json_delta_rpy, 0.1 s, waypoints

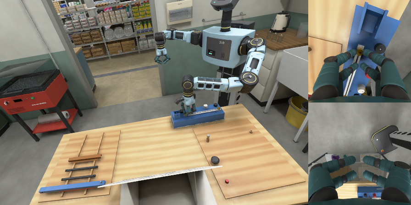R 362 -341 234, 0 0 -100, -87 50 0, 13, tips 19 -15 109, 19 14 109, -19 15 109, -19 -15 109. L 538 127 94, 0 0 -100, -23 -97 0, 12, tips 19 14 130, 19 -14 130, -19 -10 129, -19 9 129. Base. Camera 1083 678 770, -39 -70 -60, -81 57 -14

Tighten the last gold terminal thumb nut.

{"right": {"position": {"x": 0.6, "y": 0.6, "z": 0.1}, "rotation": {"roll": -0.1, "pitch": 0.0, "yaw": 0.0}, "thumb": {"thumb_x": 0.0, "thumb_y": 0.6, "thumb_z": -0.1}, "index": {"index_x": 0.0, "index_y": 0.1, "index_z": -0.1}, "middle": {"middle_x": 0.0, "middle_y": -0.8, "middle_z": -0.4}, "ring": {"ring_x": 0.0, "ring_y": 0.3, "ring_z": -0.4}}, "left": {"position": {"x": 3.2, "y": 8.1, "z": 0.4}, "rotation": {"roll": -0.2, "pitch": 0.5, "yaw": -28.4}, "grip": 0.00, "thumb": {"thumb_x": -0.3, "thumb_y": -9.4, "thumb_z": -3.5}, "index": {"index_x": 0.0, "index_y": 14.1, "index_z": -5.6}, "middle": {"middle_x": 0.0, "middle_y": 10.8, "middle_z": -4.8}, "ring": {"ring_x": 0.0, "ring_y": -10.4, "ring_z": -5.4}}, "base": {"forward": -0.7, "left": 0.5, "turn_left": 0.0}}
